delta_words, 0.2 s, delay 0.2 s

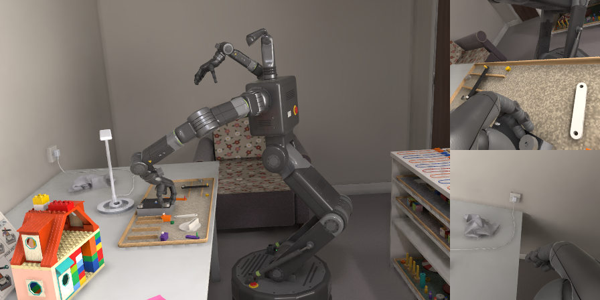R -123 218 2476, -12 91 -40, -96 0 29, 96, tips 15 -12 123, 21 106 124, 4 106 125, -13 107 122, -28 104 102. L -286 640 1717, 0 100 -1, -66 0 -75, 28, tips 15 -25 124, 24 -68 125, 6 -68 126, -10 -43 56, -22 -41 51. Base. Camera 696, -2 24 97, 100 7 0

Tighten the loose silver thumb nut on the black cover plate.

R right 0 tipaway 0 L left 1 up 1 ccw 41 open 8t500504500i500497500m500495500r500502506l500502505 B500500500
